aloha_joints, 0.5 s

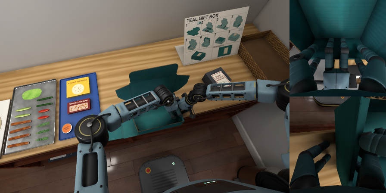R joints 85 42 -121 98 -89 42 143, 441 -136 889, 2 28 -96, 2 96 28, 36, tips 18 -26 131, 19 26 131, -19 26 131, -19 -26 131. L joints 75 10 -100 80 -94 53 69, 443 -107 950, 0 -40 -92, 100 -1 0, 89, tips 19 52 132, 19 -53 131, -19 -53 131, -19 53 131. Torso joints 818. Base. Camera 215 104 1681, 41 -8 -91, -23 -97 -2
[1.314, 0.167, -1.740, 1.399, -1.645, 0.933, 1.205, 0.80, 0.019, 0.052, 0.132, 0.019, -0.053, 0.131, -0.019, -0.053, 0.131, -0.019, 0.053, 0.131, 1.481, 0.734, -2.116, 1.704, -1.547, 0.733, 2.502, 0.32, 0.018, -0.026, 0.131, 0.019, 0.026, 0.131, -0.019, 0.026, 0.131, -0.019, -0.026, 0.131, 0.818, 0.000, 0.000, 0.000]

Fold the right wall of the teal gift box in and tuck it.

[1.327, 0.151, -1.743, 1.389, -1.640, 0.963, 1.214, 0.65, 0.019, 0.046, 0.131, 0.019, -0.045, 0.132, -0.019, -0.044, 0.132, -0.019, 0.045, 0.132, 1.480, 0.739, -2.114, 1.700, -1.539, 0.735, 2.489, 0.54, 0.018, -0.044, 0.131, 0.019, 0.044, 0.131, -0.019, 0.043, 0.131, -0.019, -0.044, 0.131, 0.817, 0.000, 0.000, 0.000]
